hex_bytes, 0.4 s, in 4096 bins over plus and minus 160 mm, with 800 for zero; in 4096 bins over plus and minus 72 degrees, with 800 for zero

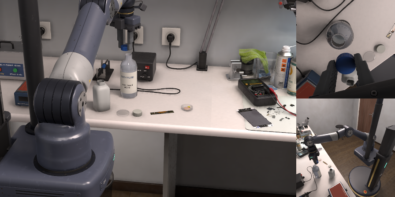R -81 637 1779, 0 100 1, 83 0 -56, 32. Camera 862, 0 44 90, 100 -1 0

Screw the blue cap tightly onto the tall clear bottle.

80F7D98288007FF7F4FF3
